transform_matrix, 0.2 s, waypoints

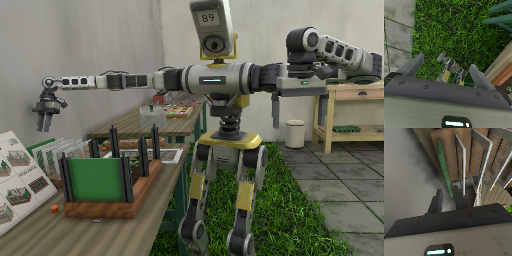R 410 -696 207, 40 9 -91, -23 97 -1, 26. L 350 361 292, 0 0 -100, 50 -87 0, 110. Base. Camera 1095 456 457, -85 -48 -23, -48 87 -5
right matrix: -0.889 -0.228 0.397 0.410 -0.212 0.974 0.086 -0.696 -0.406 -0.007 -0.914 0.207; gripper: 0.026
left matrix: 0.866 0.500 -0.001 0.350 0.500 -0.866 0.000 0.361 -0.001 0.000 -1.000 0.292; gripper: 0.110
base: 0.000 0.000 0.000

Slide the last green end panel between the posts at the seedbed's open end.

right matrix: -0.891 -0.220 0.398 0.410 -0.204 0.976 0.083 -0.698 -0.406 -0.007 -0.914 0.203
